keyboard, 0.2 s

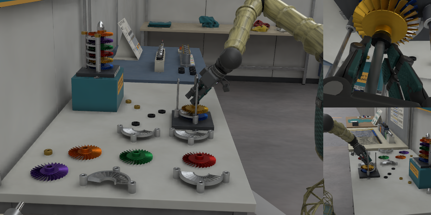R 150 465 1643, -54 77 35, -53 1 -85, 31. Base. Camera 579, 1 30 95, 100 -3 0

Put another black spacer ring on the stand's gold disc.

> f5 x30
